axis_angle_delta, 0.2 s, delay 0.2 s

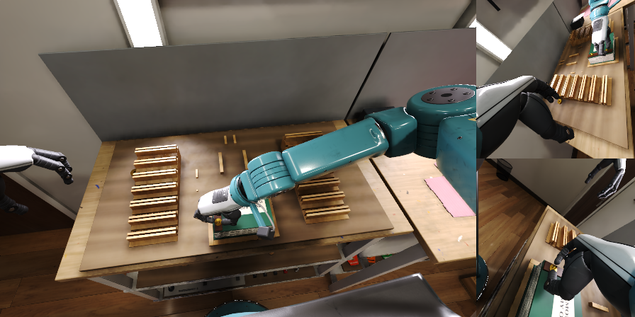R 343 -10 869, -2 1 -100, 33 94 0, 8, tips 18 31 107, 18 61 108, 6 45 64. L 410 305 1017, -2 -2 -100, -69 72 0, 68, tips 15 -4 124, 24 -86 125, 6 -89 125. Base. Head -12 52. Camera 133 -15 1382, 60 -13 -79, -20 -98 0

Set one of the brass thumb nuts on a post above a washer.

right position: 0.0 0.0 0.6; gripper: 1.6; thumb: -0.1 -0.5 -0.1; index: -0.1 0.7 0.0; middle: 0.0 -0.1 1.0
left position: 5.9 -3.2 -5.1; rotation: -0.06 0.02 1.00 17.1; gripper: 3.6; thumb: 0.0 -1.7 0.0; index: 0.0 1.3 0.0; middle: 0.0 1.8 0.0
base: 0.0 0.0 0.0
head: -0.1 0.0
